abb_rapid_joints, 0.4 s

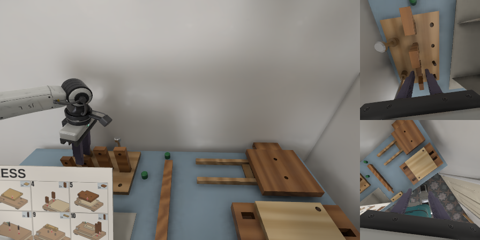R joints 146 33 -106 105 -41 96 86, 330 -126 378, 0 0 -100, -33 -94 0, 56. L joints 116 85 -122 102 -100 93 -47, 355 542 92, -11 23 -97, -90 -44 0, 36. Torso joints 365. Base. Camera 148 41 533, 73 38 -56, 47 -89 0
T_ROB_R: MoveAbsJ [146.4,33.4,-105.9,104.7,-41.1,95.8,86.2], vmax, fine, tool0;
T_ROB_R: g_MoveTo 56.2;
T_ROB_L: MoveAbsJ [115.8,85.1,-122.4,102.5,-100.4,93.1,-46.6], vmax, fine, tool0;
T_ROB_L: g_MoveTo 35.7;
Set_torso [365.0];
Set_base [0.0,0.0,0.0];

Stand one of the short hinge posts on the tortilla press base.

T_ROB_L: MoveAbsJ [113.7,84.3,-123.2,101.8,-100.7,90.2,-46.5], vmax, fine, tool0;
Set_base [-0.1,0.0,0.0];
